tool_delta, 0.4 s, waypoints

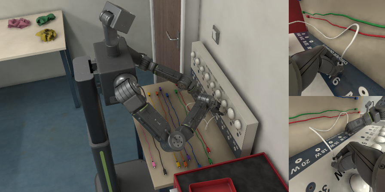R 346 1270 1243, 76 64 -11, -22 42 88, 1, tips 14 30 104, 13 50 105, 5 37 53, -8 36 47, -18 35 42. L 288 1384 1472, 63 64 45, -21 -42 88, 2, tips 17 -29 104, 13 -49 106, 5 -38 53, -9 -36 47, -18 -35 43. Base. Camera 1440, -4 67 74, 100 6 0

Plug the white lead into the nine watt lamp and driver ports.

R494497508501500500499t503528487i507470484m500500500r500500500l500500500 L495504508499500500498t501470486i507531483m500500500r500500500l500500500 B500500500
